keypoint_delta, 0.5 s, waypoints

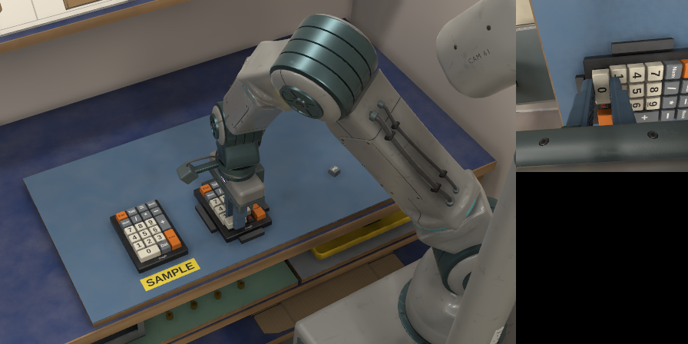R -9 1050 912, -1 100 0, -49 -1 87, 16. Camera 1104, 2 72 70, 100 -3 0

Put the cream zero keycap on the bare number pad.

R499498500508500486494500512
